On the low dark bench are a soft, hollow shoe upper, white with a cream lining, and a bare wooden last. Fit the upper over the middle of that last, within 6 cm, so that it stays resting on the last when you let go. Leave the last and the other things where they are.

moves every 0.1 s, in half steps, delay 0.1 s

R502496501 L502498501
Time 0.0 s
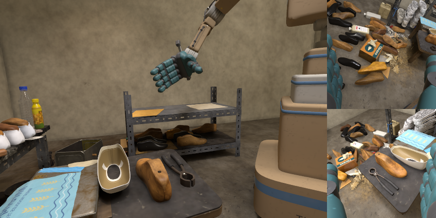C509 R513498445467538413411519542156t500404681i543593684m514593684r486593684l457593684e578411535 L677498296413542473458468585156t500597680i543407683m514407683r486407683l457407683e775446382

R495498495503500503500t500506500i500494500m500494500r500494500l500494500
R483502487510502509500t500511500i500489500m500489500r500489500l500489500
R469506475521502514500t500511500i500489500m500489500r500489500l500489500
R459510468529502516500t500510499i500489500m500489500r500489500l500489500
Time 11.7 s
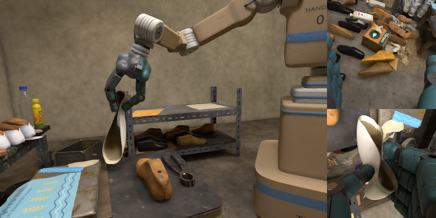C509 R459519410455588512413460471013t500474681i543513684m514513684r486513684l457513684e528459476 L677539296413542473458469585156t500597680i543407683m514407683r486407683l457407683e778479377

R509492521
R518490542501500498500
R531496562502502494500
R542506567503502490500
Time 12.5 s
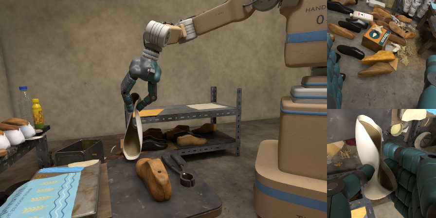C509 R471524425461591514410467471013t500474681i543513684m514513684r486513684l457513684e530444490 L678539296413542473458469585156t500597680i543407683m514407683r486407683l457407683e778479377

R524514444495498488500
R514500427491496489500
R512494416488496491500
R515496415488496491500
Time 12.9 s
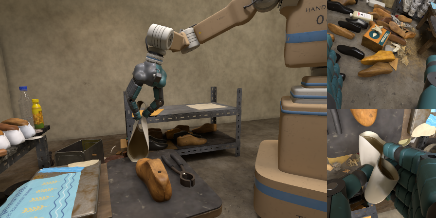C509 R477528415469594510408473470013t500474681i543513684m514513684r486513684l457513684e531457484 L677539296413542473458469585156t500597680i543407683m514407683r486407683l457407683e778479377

R520506412490496491500i500499500m500499500r500499500l500499500
R524516411492498490500
R522528411497498489500
R515534413501500490500
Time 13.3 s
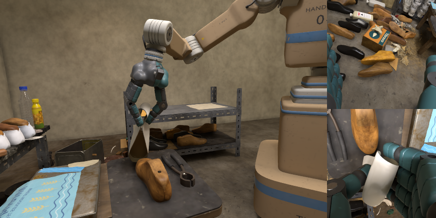C509 R481531396476597503407478470012t500474681i543513684m514513684r486513684l457513684e532471469 L677539296413542473458469585156t500597680i543407683m514407683r486407683l457407683e778479377

R515542415503500488500
R517546422503500488500
R525546432503500488500
R530542442503500490500
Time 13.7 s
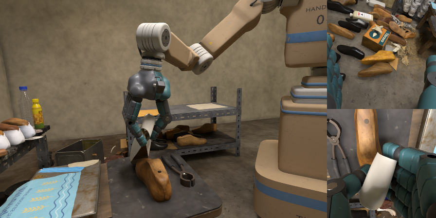C509 R484540377486599505406488469012t500474681i543513684m514513684r486513684l457513684e537482445 L677539296413543473458469585156t500597680i543407683m514407683r486407683l457407683e778479377

R532538451502500492500
R531534461502500492500
R524524473502500494500
R517514482499500496500
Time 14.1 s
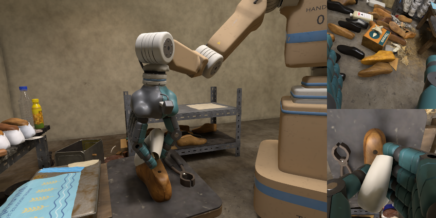C509 R491549366494600508405497469012t500474681i543513684m514513684r486513684l457513684e542486430 L677539296413542473458469585156t500597680i543407683m514407683r486407683l457407683e778479377

R510506492
R502500499
hold
hold
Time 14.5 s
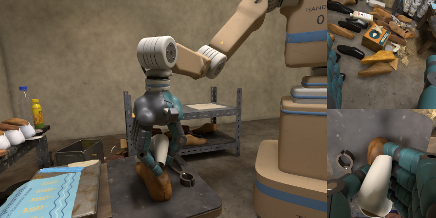C509 R494552363496600508405499469012t500475681i543513684m514513684r486513684l457513684e543487427 L678539296413542473458468585156t500597680i543407683m514407683r486407683l457407683e778479377

hold
hold
hold
R498496501
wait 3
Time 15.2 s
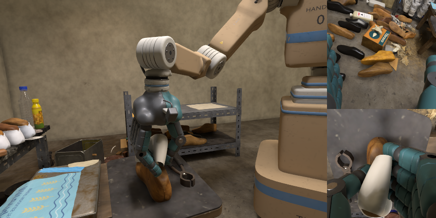C509 R493552363496600507405498469012t500475681i543513684m514513684r486513684l457513684e543487427 L677539296413542473458468585156t500597680i543407683m514407683r486407683l457407683e778479377

R502500499t500499500i500502500m500502500r500502500l500502500
R503504497t500492501i500513501m500513501r500513501l500513501
R502514492t500483500i500525500m500525500r500525500l500525500
R503526488t500481500i500521500m500521500r500521500l500521500
R504536486t500483499i500516499m500516499r500516499l500516499
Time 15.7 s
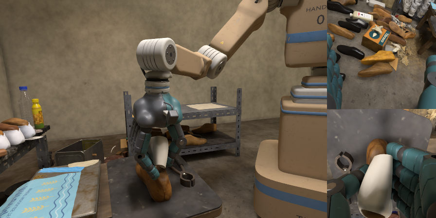C509 R493554362496600507405498469027t500470681i543523685m514523685r486523685l457523685e544487426 L677539296413542473458468585156t500597680i543407683m514407683r486407683l457407683e778479377

R504540486t500490499i500511499m500511499r500511499l500511499
R503538488
R503534490t500498500
R501528496
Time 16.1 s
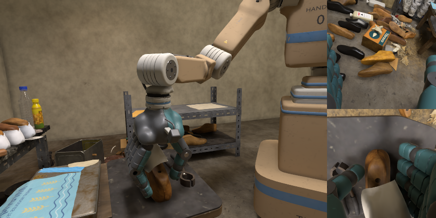C509 R494563359496600508405499469060t500455680i543541684m514541684r486541684l457541684e546487420 L677539296413542473458468585156t500597680i543407683m514407683r486407683l457407683e778479377

R503520497
hold
hold
R499496502
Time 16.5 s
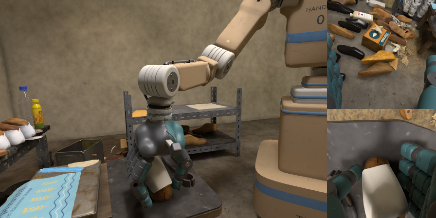C509 R494568358496600508405499469062t500454680i543542684m514542684r486542684l457542684e547487418 L677539296413542473458468585156t500597680i543407683m514407683r486407683l457407683e778479377

hold
Rt500497500i500503500m500503500r500503500l500503500
Rt500492500i500508500m500508500r500508500l500508500
R499492502t500486500i500514500m500514500r500514500l500514500
R499476502t500482500i500517500m500517500r500517500l500517500
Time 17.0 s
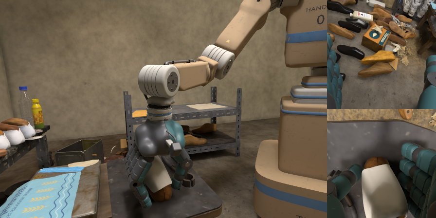C509 R494568358496600507405498469066t500453681i543545684m514545684r486545684l457545684e547488418 L678539296413542473458468585156t500597680i543407683m514407683r486407683l457407683e778479377

R500456500t500480500i500519500m500519500r500519500l500519500
R500434500t500479500i500519500m500519500r500519500l500519500
R503420503500500500500t500483500i500514500m500514500r500514500l500514500
R509412506499500504500
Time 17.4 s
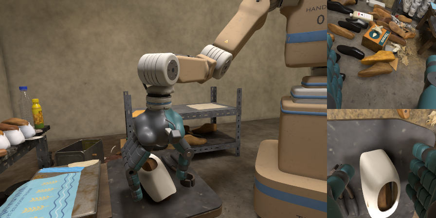C509 R494559358496600507405498469105t500434681i543565684m514565684r486565684l457565684e546487421 L677539296413542473459468585156t500597680i543407683m514407683r486407683l457407683e778479377

R518412511497500510500
R525416515495500517500
R530420521493500525500
R532430521490500528500
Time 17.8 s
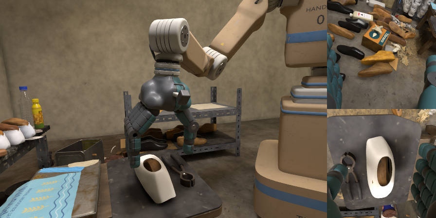C509 R497541360487599504406489469123t500424681i543573684m514573684r486573684l457573684e545489430 L677539296413542473459468585156t500597680i543407683m514407683r486407683l457407683e778479377

R530440521490500530500
R524456517493502525500
R517470513495502517500
R509484506498500508500
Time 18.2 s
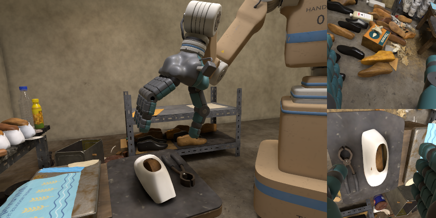C509 R503528364466594497410466471124t500423681i543573684m514573684r486573684l457573684e550494440 L678539296413542473459468585156t500597680i543407683m514407683r486407683l457407683e778479377

hold
hold
R500496500500500500500
hold
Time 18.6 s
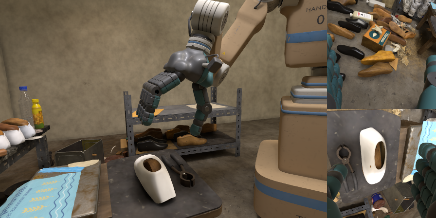C509 R504527364462593497412463471124t500423681i543573684m514573684r486573684l457573684e551495441 L677539296413542473458468585156t500597680i543407683m514407683r486407683l457407683e778479377

hold
R499498502
hold
hold
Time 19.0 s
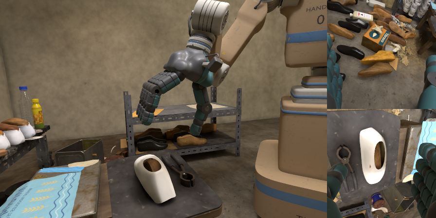C509 R504526364462592496412463471124t500423681i543573684m514573684r486573684l457573684e551495441 L677539296413542473458468585156t500597680i543407683m514407683r486407683l457407683e778479377

hold
hold
hold
hold
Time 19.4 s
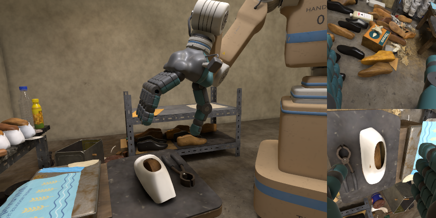C509 R504526364462592496412463471124t500423681i543573684m514573684r486573684l457573684e551495441 L678539296413542473458468585156t500597680i543407683m514407683r486407683l457407683e778479377

done
